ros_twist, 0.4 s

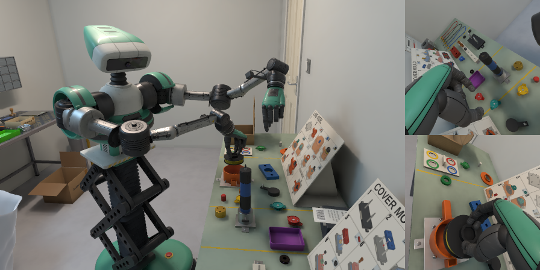R 437 254 137, -1 2 -100, 7 100 2, 31, tips 15 25 124, 24 71 125, 6 70 125, -10 42 56, -22 42 51. L 613 210 302, 0 1 -100, -30 95 1, 19, tips 15 -23 124, 15 -71 125, 6 -44 74, -10 -40 66, -21 -39 60. Base. Camera 1037 -684 621, -60 73 -33, 78 62 -5

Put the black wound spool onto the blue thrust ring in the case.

right_twist: {linear: {x: -0.011, y: 0.021, z: -0.070}, angular: {x: 0.01, y: -0.01, z: 0.05}}
right_gripper: {position: 0.016}
right_thumb: {thumb_x: 0.000, thumb_y: 0.000, thumb_z: 0.000}
right_index: {index_x: 0.000, index_y: 0.000, index_z: 0.000}
right_middle: {middle_x: 0.000, middle_y: 0.000, middle_z: 0.000}
right_ring: {ring_x: 0.000, ring_y: 0.000, ring_z: 0.000}
right_little: {little_x: 0.000, little_y: 0.000, little_z: 0.000}
left_twist: {linear: {x: 0.000, y: 0.000, z: 0.000}, angular: {x: 0.00, y: 0.00, z: 0.00}}
left_gripper: {position: 0.020}
left_thumb: {thumb_x: 0.000, thumb_y: 0.000, thumb_z: 0.000}
left_index: {index_x: 0.000, index_y: 0.000, index_z: 0.000}
left_middle: {middle_x: 0.000, middle_y: 0.000, middle_z: 0.000}
left_ring: {ring_x: 0.000, ring_y: 0.000, ring_z: 0.000}
left_little: {little_x: 0.000, little_y: 0.000, little_z: 0.000}
cmd_vel: {linear: {x: 0.000, y: 0.000}, angular: {z: 0.000}}
